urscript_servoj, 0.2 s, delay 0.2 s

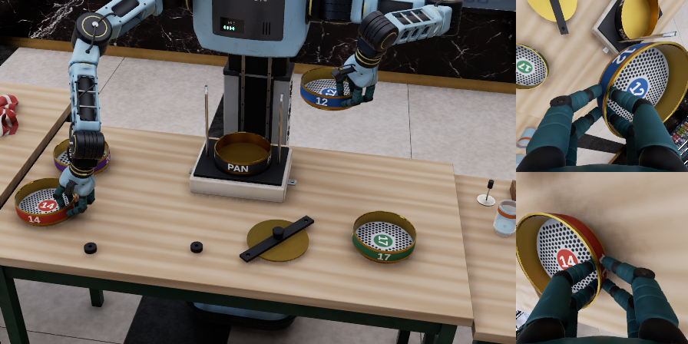R joints 82 34 -121 57 86 -68 -51, 547 -375 30, -5 -34 -94, 14 93 -34, 0, tips 18 -6 131, 19 7 130, -19 6 130, -19 -7 131. L joints 111 81 -98 117 -62 103 -98, 342 298 316, -25 -21 -94, -72 -62 33, 0, tips 18 7 130, 19 -6 130, -19 -6 130, -19 7 131. Torso joints 721. Base. Camera 1833 307 1145, -80 -12 -58, -17 98 3
servoj([1.4253, 0.5885, -2.1119, 1.0008, 1.5010, -1.1840, -0.8934]) # right
rq_move(255) # right
set_thumb([0.018, -0.006, 0.131]) # right
set_index([0.019, 0.007, 0.130]) # right
set_middle([-0.019, 0.006, 0.130]) # right
set_ring([-0.019, -0.007, 0.131]) # right
servoj([1.9308, 1.4084, -1.7110, 2.0490, -1.0888, 1.8003, -1.7179]) # left
rq_move(255) # left
set_thumb([0.018, 0.007, 0.130]) # left
set_index([0.019, -0.006, 0.130]) # left
set_middle([-0.019, -0.006, 0.130]) # left
set_ring([-0.019, 0.007, 0.131]) # left
set_torso([0.721])
set_base([0.000, 0.000, 0.0000])

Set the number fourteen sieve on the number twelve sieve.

servoj([1.4295, 0.5922, -2.1132, 1.0085, 1.4984, -1.1863, -0.8885]) # right
set_thumb([0.018, 0.022, 0.111]) # right
set_index([0.019, -0.031, 0.099]) # right
set_middle([-0.019, -0.031, 0.099]) # right
set_ring([-0.019, 0.032, 0.097]) # right
servoj([1.9759, 1.0878, -1.6628, 2.0577, -0.9350, 1.6709, -1.4054]) # left
set_thumb([0.019, -0.020, 0.112]) # left
set_index([0.019, 0.031, 0.100]) # left
set_middle([-0.019, 0.031, 0.100]) # left
set_ring([-0.019, -0.034, 0.094]) # left
set_base([0.000, 0.000, -0.0003])
